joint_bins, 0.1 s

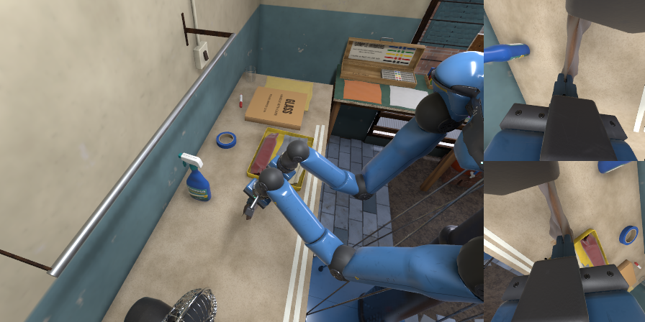R joints -11 9 122 -8 -110 -58, 509 -162 1021, 35 -6 -93, 84 -42 34, 3. L joints -28 24 98 1 -102 -85, 560 -49 1022, 29 -18 -94, -86 37 -34, 4. Torso joints 742. Base. Camera 453 464 1845, 18 -64 -75, -97 -26 -1

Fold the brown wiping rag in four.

136 127 130 132 130 116 0 122 128 128 122 130 139 2 128 128 128 128
